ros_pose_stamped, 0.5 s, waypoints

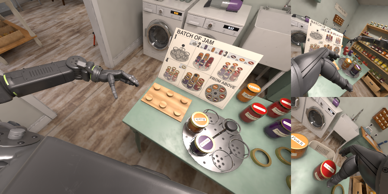R 620 -527 161, 0 0 -100, 94 -34 0, 81, tips 12 -9 104, 20 88 105, 5 88 105, -8 34 55, -18 33 50. L 378 179 232, -49 -80 -34, -85 52 -1, 81, tips 13 11 103, 18 -85 105, 3 -89 106, -11 -90 103, -23 -85 87. Base. Camera 122 22 601, 54 17 -82, 30 -95 0
right_pose: {position: {x: 0.6201, y: -0.5267, z: 0.1609}, orientation: {x: 0.820, y: 0.573, z: 0.001, w: 0.001}}
right_gripper: {position: 0.0806}
right_thumb: {thumb_x: 0.0125, thumb_y: -0.0085, thumb_z: 0.1039}
right_index: {index_x: 0.0199, index_y: 0.0876, index_z: 0.1048}
right_middle: {middle_x: 0.0055, middle_y: 0.0880, middle_z: 0.1054}
right_ring: {ring_x: -0.0080, ring_y: 0.0336, ring_z: 0.0552}
right_little: {little_x: -0.0178, little_y: 0.0332, little_z: 0.0502}
left_pose: {position: {x: 0.3782, y: 0.1788, z: 0.2318}, orientation: {x: 0.398, y: -0.716, z: 0.283, w: 0.498}}
left_gripper: {position: 0.0806}
left_thumb: {thumb_x: 0.0128, thumb_y: 0.0110, thumb_z: 0.1031}
left_index: {index_x: 0.0178, index_y: -0.0854, index_z: 0.1054}
left_middle: {middle_x: 0.0028, middle_y: -0.0889, middle_z: 0.1055}
left_ring: {ring_x: -0.0106, ring_y: -0.0896, ring_z: 0.1027}
left_little: {little_x: -0.0228, little_y: -0.0852, little_z: 0.0872}
base: {forward: 0.0000, left: 0.0000, turn_left: 0.000}

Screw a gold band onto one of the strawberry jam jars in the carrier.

right_pose: {position: {x: 0.6204, y: -0.5262, z: 0.1782}, orientation: {x: 0.820, y: 0.573, z: 0.000, w: 0.000}}
right_gripper: {position: 0.0804}
right_thumb: {thumb_x: 0.0125, thumb_y: -0.0086, thumb_z: 0.1045}
right_index: {index_x: 0.0199, index_y: 0.0877, index_z: 0.1052}
right_middle: {middle_x: 0.0054, middle_y: 0.0881, middle_z: 0.1054}
right_little: {little_x: -0.0175, little_y: 0.0332, little_z: 0.0494}
left_pose: {position: {x: 0.3785, y: 0.1788, z: 0.2317}, orientation: {x: 0.398, y: -0.716, z: 0.284, w: 0.498}}
left_thumb: {thumb_x: 0.0126, thumb_y: 0.0108, thumb_z: 0.1035}
left_index: {index_x: 0.0180, index_y: -0.0889, index_z: 0.1040}
left_middle: {middle_x: 0.0029, middle_y: -0.0891, middle_z: 0.1055}
left_ring: {ring_x: -0.0105, ring_y: -0.0897, ring_z: 0.1026}
left_little: {little_x: -0.0234, little_y: -0.0877, little_z: 0.0853}
base: {forward: 0.0000, left: -0.0002, turn_left: 0.000}
